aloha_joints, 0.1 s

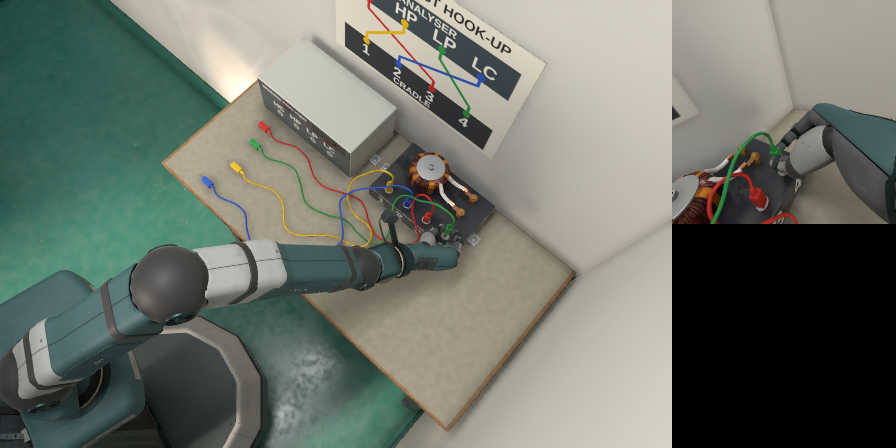R joints 13 48 91 -22 67, 796 -138 85, 72 40 -57, 49 -87 0, 2, tips 15 33 124, 16 58 126, 7 44 65. Torso joints 555. Camera 427 -319 1087, 18 30 -94, 84 -54 -2
[0.234, 0.841, 1.582, -0.378, 1.172, 0.02, 0.015, 0.033, 0.124, 0.016, 0.058, 0.126, 0.007, 0.044, 0.065, 0.555]

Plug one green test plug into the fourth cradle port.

[0.233, 0.849, 1.588, -0.393, 1.181, 0.00, 0.016, 0.039, 0.123, 0.017, 0.052, 0.124, 0.007, 0.044, 0.066, 0.555]
